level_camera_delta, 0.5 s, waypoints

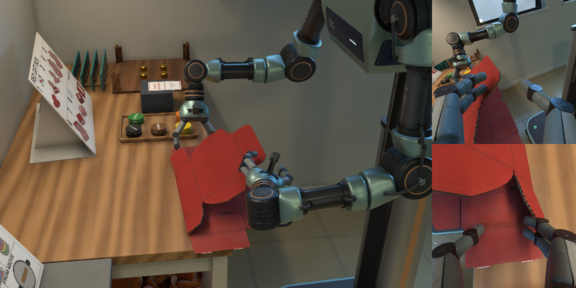R -64 812 1375, 0 86 -51, -99 -8 -13, 64, tips 0 -41 145, 12 40 147, -12 40 146. L 125 698 1113, 12 16 98, 94 30 -16, 56, tips 0 37 146, 12 -36 147, -12 -36 147. Base. Camera 834, 0 50 87, 100 0 0

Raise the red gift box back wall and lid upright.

R502512501501500499506t500497501i500501500m500505501 L440454495502480484499t500500500i500501500m500501500 B500500500
